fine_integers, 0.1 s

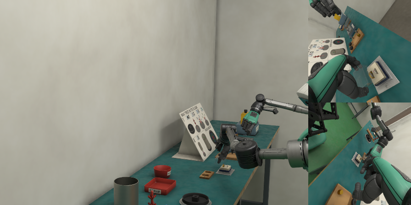R 503 -421 153, 30 8 -95, -11 99 5, 15, tips 17 26 106, 17 68 108, 7 43 74, -10 40 66, -22 39 59. L 577 -188 67, 34 3 -94, -10 99 0, 55, tips 15 -11 124, 24 -81 126, 7 -81 125, -10 -43 56, -22 -42 51. Base. Camera -75 1787 696, 46 -87 -16, -88 -47 1
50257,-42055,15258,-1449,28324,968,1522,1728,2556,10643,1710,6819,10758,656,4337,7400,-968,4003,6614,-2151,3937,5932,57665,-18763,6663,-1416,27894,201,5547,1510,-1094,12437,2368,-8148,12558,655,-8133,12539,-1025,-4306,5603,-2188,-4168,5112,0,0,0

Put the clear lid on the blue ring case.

50219,-42048,15252,-1450,28322,965,1538,1735,2536,10644,1703,6825,10758,658,4339,7352,-974,4036,6584,-2135,3939,5941,56089,-18887,7070,-1286,27983,260,4084,1505,-2293,12341,2347,-7635,12460,635,-7518,12436,-1061,-4263,5548,-2116,-4076,5193,-1,7,3
